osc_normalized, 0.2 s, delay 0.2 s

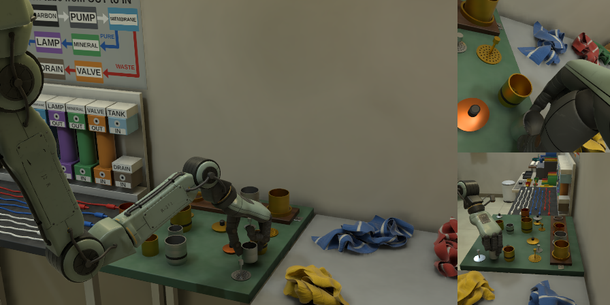R 612 -133 47, 0 0 -100, 87 -49 0, 20, tips 19 28 149, 20 81 150, 8 52 85, -13 48 75. Base. Camera -595 -1107 895, 71 61 -36, 64 -77 -4

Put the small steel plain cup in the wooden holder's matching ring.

[0.046, 0.130, 0.179, 0.011, -0.003, 0.051, 0.91, 0.000, 0.000, 0.000, 0.000, 0.000, 0.000, 0.000, 0.000, -0.009, 0.000, 0.006, -0.014, 0.000, 0.000, 0.000]
